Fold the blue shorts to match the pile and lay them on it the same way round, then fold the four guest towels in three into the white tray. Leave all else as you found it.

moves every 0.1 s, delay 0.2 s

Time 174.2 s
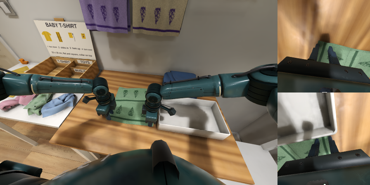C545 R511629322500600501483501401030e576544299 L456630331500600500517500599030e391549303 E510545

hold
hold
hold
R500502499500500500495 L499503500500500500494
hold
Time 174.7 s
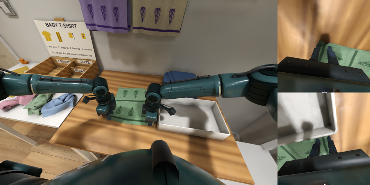C545 R511629322500600500483500401025e575544299 L456630331500600500517500599025e391549303 E510545

R501502500
hold
R501502500499500500495 L499503500500500500495
hold
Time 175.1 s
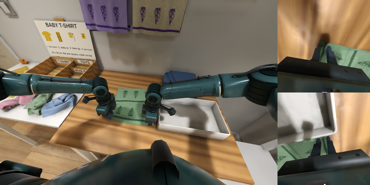C545 R511629322500600500483500401020e576544299 L456630331500600500517499599020e391549303 E510545

hold
hold
R500502500500500500492 L499503500499500501492
R500502500500500500492 L499503500499500501492
L499503500500500500500
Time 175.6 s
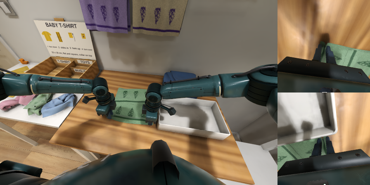C545 R511629322500600500483500401011e576544299 L456630331500600501517499599011e391549303 E510545

R501502499500500499495 L499503500500500500495
hold
L499503499
hold
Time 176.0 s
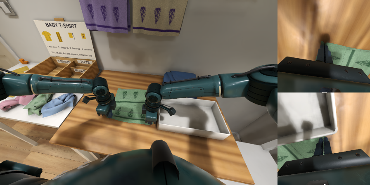C545 R511629322500600501483500401002e575544299 L456630331500600500517500599002e391549303 E510545

hold
hold
R501503500499500500500
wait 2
R502493502501500499500 L499492501501500500500
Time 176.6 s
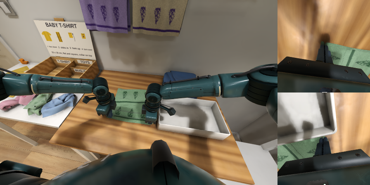C545 R511629322500600500483500401002e575544299 L456630331500600500517500599002e391549303 E510545

R502483504502500499500 L499482504502500500500
R502474506503500499500 L500474507503500500500
R502472507503500499500 L501471507503500500500
R502471509503500499500e504479498 L501470508503500500500
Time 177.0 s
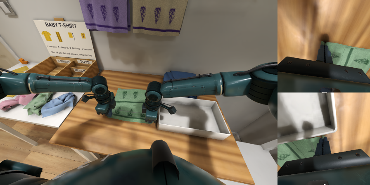C545 R511624323500600502483502401002e577541299 L456625332501600502517498599002e390547302 E510545

R502470510504500499500e503480498 L501469510504500499500
R503468512506500499500e504480497 L502467512506500499500
R503466514508500499500e503476496 L502465514508500499500
R503463517509500498500e501476496 L503463516509500499500
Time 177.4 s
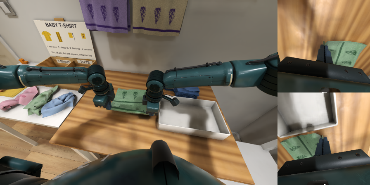C545 R512612327501600508483508402002e578533298 L457612336502600508517492598002e388542301 E510545

R503460519509500498500e501476495 L503460520510500499500
R504459521509500498500 L503459521510500499500
R505457523510500498500 L504458523509500498500
R505458523510500498500 L504458523509500498500e503484501
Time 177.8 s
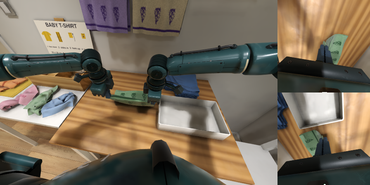C545 R513596334503598520484521404002e579523296 L458596343503598521517479596002e388536301 E510545

R505457524509500498500 L504458524510500498500e504482501
R505459525509500498500 L504459525510500499500e505484502
R504460525510500498500 L504461525510500499500
R504462524510500498500 L503461524509500499500
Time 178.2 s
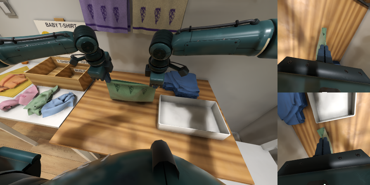C545 R515578344505594533484534407002e579515293 L460578353506594534516466593002e389530301 E510545

R504462524509500498500 L503461524509499498500
R504461525508500498500e493484495 L504461525509499498500
R505461526508501498500e492484495 L504461526509500499500
R504461527509501498500 L503462527509500499500
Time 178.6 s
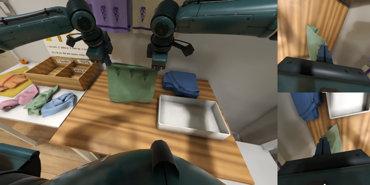C545 R516562354507589546485546413002e577509291 L462562363508589545515454587002e392525303 E510545

R504463527509500499500 L504462528509500499500
R504466527509500499500 L503465528509500499500
R505469527509500498500 L504468527509500498500
R504473526509500498500 L503473526509500498500
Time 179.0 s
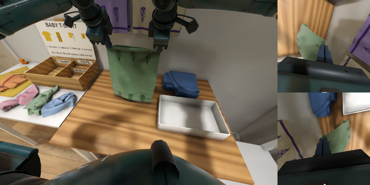C545 R518546365509583556486556419002e573505290 L463546374510582556514443581002e397521305 E510545

R504478526509500498500 L503479525509500499500e509492503
R504483525508500499500 L503483525508500499500
R504487524506500499500e489499502 L503486524506499499500
R503490524505500499500 L503489524505500499500
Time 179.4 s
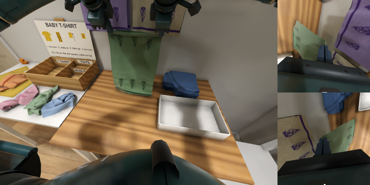C545 R519535376511575565487566426002e569504291 L465535385511575565513434574002e401518307 E510545

R504491523505500499500 L503491524505500499500
R504494522505500499500 L503493522505500499500
R503496521505500499500 L503495520505500499500
R502499514 L501497513504500500500
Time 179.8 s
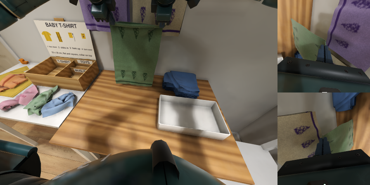C545 R521530385512570571488572431002e564505292 L466531395513570570512429569002e406517310 E510545

hold
L500500500
hold
R500500500
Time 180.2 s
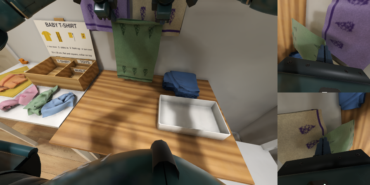C545 R521529390512567573489574434002e562506293 L467529400513567573512426566002e408518310 E510545

hold
hold
hold
hold
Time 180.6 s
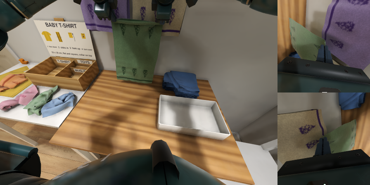C545 R521529390512567573489574434002e562506293 L467530400513567573512426566002e408518310 E510545

hold
hold
hold
hold
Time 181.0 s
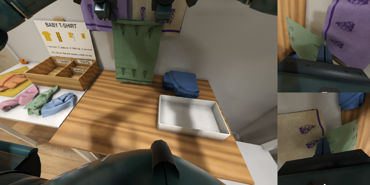C545 R521529390512567573489574434002e562506293 L467530399513567573512426566002e408518310 E510545

hold
hold
hold
hold
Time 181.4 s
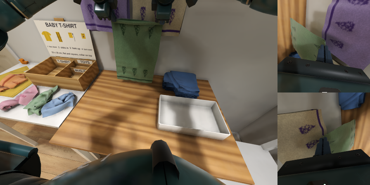C545 R521529390512567573489574434002e562506293 L467530399513567573512426566002e408518310 E510545

hold
hold
hold
hold
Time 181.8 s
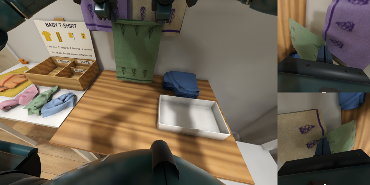C545 R521529390512567573489574434002e562506293 L467530399513567573512426566002e408518310 E510545

hold
hold
hold
hold
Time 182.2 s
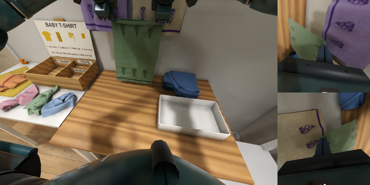C545 R521529390512567573489574434002e562506293 L467530399513567573512426566002e408518310 E510545

hold
hold
hold
hold
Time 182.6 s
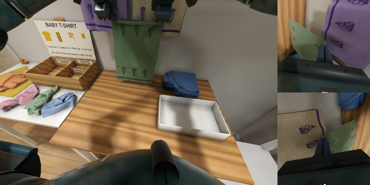C545 R521529390512567573489574434002e562506293 L467530399513567573512426566002e408518310 E510545

R501505501 L500505501
R501510502 L500510502499500500500
R501514502499501500500 L500514502
R500514500 L499513500499499500500
R499514494498500500500 L498514494498499501500
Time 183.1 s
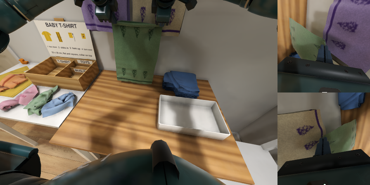C545 R521533391512568573488574433002e562507294 L467533400513568572512426567002e407519311 E510545

R498514487497500500500 L498514487497500501500
R497515480496500500500e511496496 L497516481496500501500
R496517476496500501500e513495495 L495517476496500501500
R496520473494500501500 L494520473494500501500
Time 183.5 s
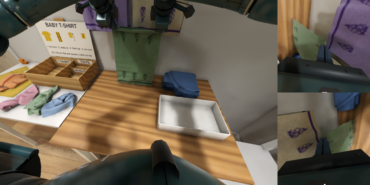C545 R521539386512570570488571431002e566508294 L466539395512570570512429569002e404521310 E510545

R496523472492500501500 L495524472492500501500e486502492
R495527471491500501500 L495528471491500501500
R495530470491500502500 L494530469491500502500
R495532468491501502500 L493533468491500502500
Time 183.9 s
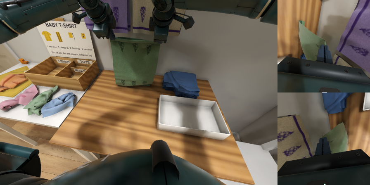C545 R519549374510577563487564424002e571508293 L464549384511577563513436576002e398523306 E510545

R494534466491501501500 L494534467491500502500
R494534466491500501500e507505500 L494535466491500502500
R495534467491500501500e507505500 L494535466491500502500
R495534467491500501500e506509502 L494534467491500502500
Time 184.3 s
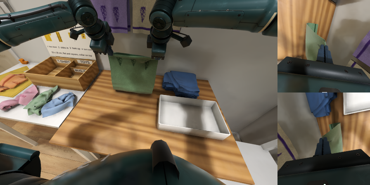C545 R516563361509584553486553417002e575510293 L462563370509584553514446583002e392527303 E510545

R495533468491500501500e505511503 L494532469491500501500
R495532469492500502500e504509502 L494532469491500501500
R495530471492500502500 L495530470492500501500
R495529472492500501500 L495529472492500502500
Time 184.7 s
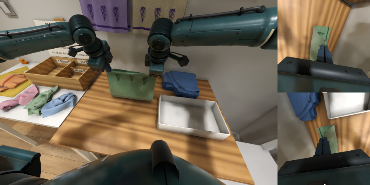C545 R514577347507590542485543411002e578514293 L459577356508590542515457589002e387532300 E510545

R495529471492500501500 L495529472492500502500
R495529472492500501500 L495529472492500502500
R495528472492500501500 L495529472492500501500
R495528472492500501500 L495528472492500501500
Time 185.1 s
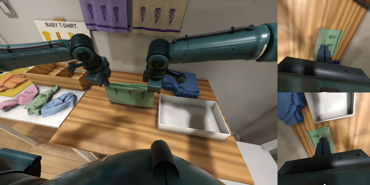C545 R512589335505595532484532407002e578519295 L457589344505595532516468593002e385536298 E510545

R495529472492500501500 L495528472492500502500e495506496
R495529472492500501500 L495529472492500502500e495506496
R495529472492500501500 L495530472492500501500e496507496
R495532469493500501500 L494532470493500501500
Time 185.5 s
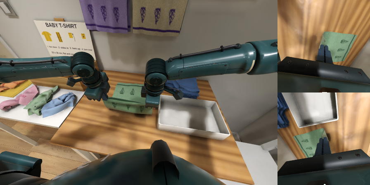C545 R510601324504598521483522404002e578526297 L455602333504598521517479596002e383539296 E510545

R495533469494500502500e495518504 L494532469494500501500
R494535468494500502500e494519504 L495534468494500501500
R495534469493500501500 L495534469493500501500
R495530473493500501500 L495530473493500501500
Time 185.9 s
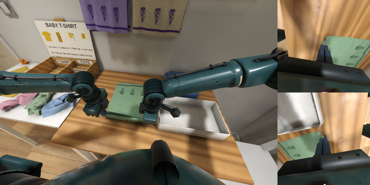C545 R508615311502599512483512402002e576533298 L453615320502599512517488598002e381544294 E510545

R496524478494500501500 L496524478494500501500
R498519484495500501500 L497518484495500501500
R499514489496500501500 L498513490496500501500
R499509493 L499509494497500501500
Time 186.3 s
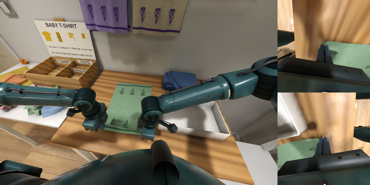C545 R506626301501600503483503402002e575541299 L451626310501600503517497599002e381548293 E510545

R499506496498500500500 L499507496498500501500
R500503498
L499501499
hold
